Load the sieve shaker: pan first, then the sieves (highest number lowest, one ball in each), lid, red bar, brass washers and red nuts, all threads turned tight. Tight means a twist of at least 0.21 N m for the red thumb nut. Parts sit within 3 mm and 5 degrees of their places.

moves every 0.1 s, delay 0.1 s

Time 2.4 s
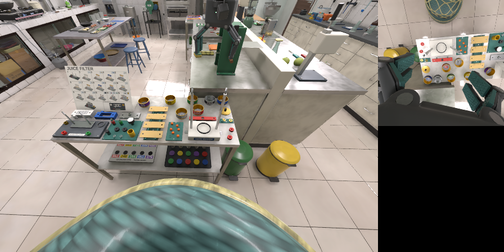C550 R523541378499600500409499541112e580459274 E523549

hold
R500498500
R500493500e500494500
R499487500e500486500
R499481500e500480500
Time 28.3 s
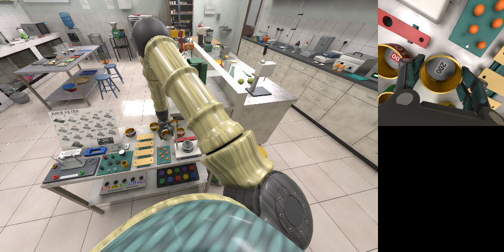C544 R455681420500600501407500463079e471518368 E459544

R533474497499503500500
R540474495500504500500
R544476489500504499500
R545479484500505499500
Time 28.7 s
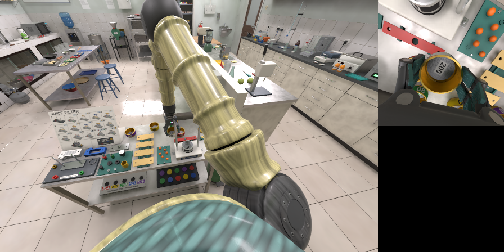C545 R470670419499600501405500468079e481506367 E459544

R544483477500505499500
R542487472499506500500
R537492469499506500500
R530495468500505499500
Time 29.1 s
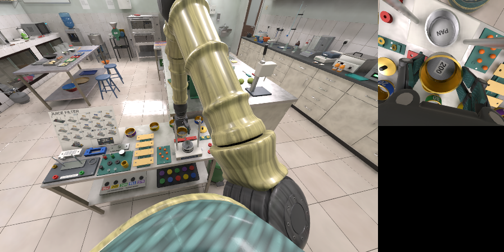C544 R489664409499600500403499476079e494495365 E459544

R520499469500505499500
R510501473499504499500
R504501484
hold
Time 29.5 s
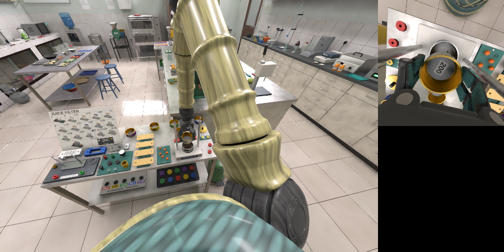C544 R496664397500600500402500482079e500491364 E459544

R500500499500500500500
hold
hold
R499499500
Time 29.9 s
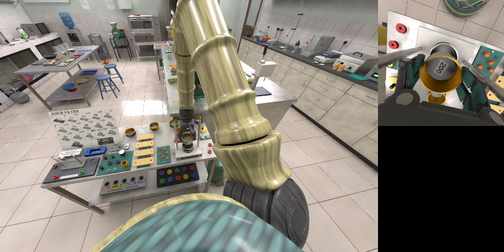C544 R496664396500600500402500482079e500490364 E459544

hold
hold
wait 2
R501501496
R501504492
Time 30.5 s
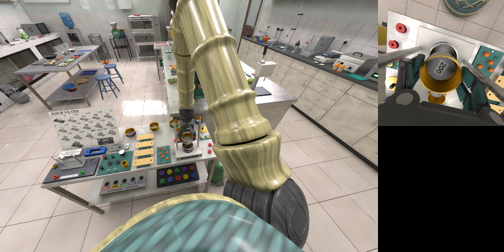C544 R496664396500600500402500482079e500490364 E459544

R501506490
R502507490
R502507492
R501506496
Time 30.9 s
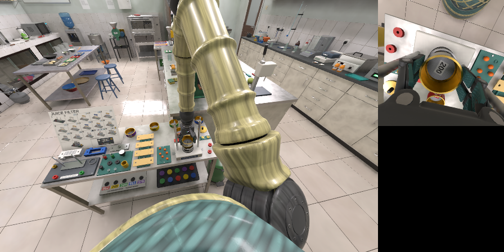C544 R497667392501600500402501482079e500492365 E459544

R500505499
R499504499
R500503499
R500502500
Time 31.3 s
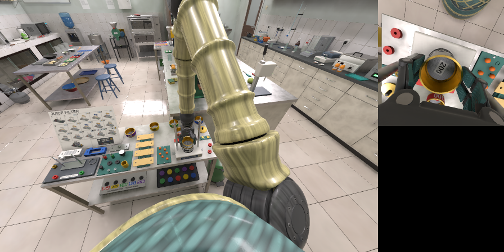C544 R497669391500600500402500482079e500494367 E459544

R500502500
R500502500
R500503499
R500503499
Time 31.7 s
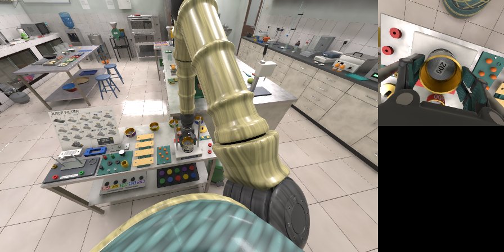C544 R497670392500600500402500482079e500495368 E459544

hold
hold
hold
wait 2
R499500500500500500510
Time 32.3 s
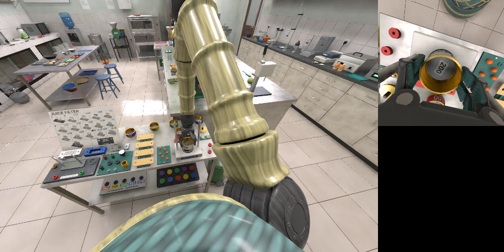C544 R497671391500600500402500482079e500496368 E459544

R499500500500500500507
hold
hold
R500497499
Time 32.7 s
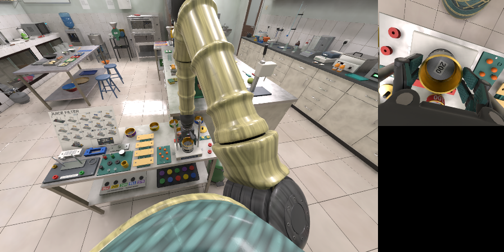C544 R497671392500600500402500482086e500496368 E459544

R500491499
R500484500
R500478500
R500478504500500500481
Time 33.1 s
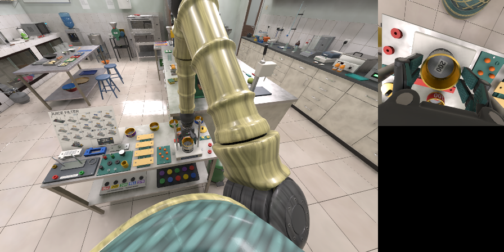C545 R497668391500600500402500482086e500492366 E459544

R499482513
R495489522500500500465
R491495529
R487499532500501500472
